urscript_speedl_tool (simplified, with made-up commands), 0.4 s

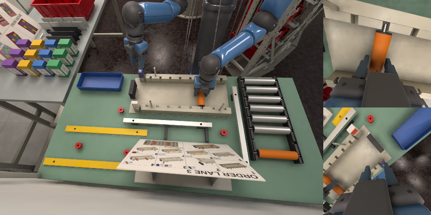R -150 544 499, -12 98 -17, -81 0 58, 40. L 167 691 411, 0 100 0, -100 0 7, 47. Base. Camera 730, -6 90 43, 100 6 0

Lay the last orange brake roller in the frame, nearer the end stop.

right: speedl(in_tool([0.000, 0.000, 0.000, 0.00, 0.00, 0.00]), a=5)
right: rq_move(147)
left: speedl(in_tool([0.079, -0.065, -0.150, 0.00, 0.00, -0.34]), a=5)
left: rq_move(127)
set_base([0.000, 0.000, 0.000])
